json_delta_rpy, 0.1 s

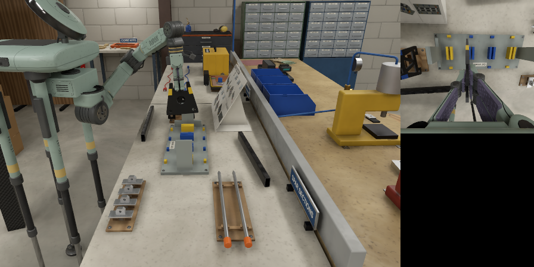R 606 124 267, 8 -6 -99, 17 -98 7, 5. Base. Camera 926 -1203 643, -15 90 -41, 99 16 -1

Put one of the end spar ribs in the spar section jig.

{"arm": {"position": {"x": 7.3, "y": -21.0, "z": -5.4}, "rotation": {"roll": 0.7, "pitch": 0.7, "yaw": 0.0}, "grip": 0.00}}
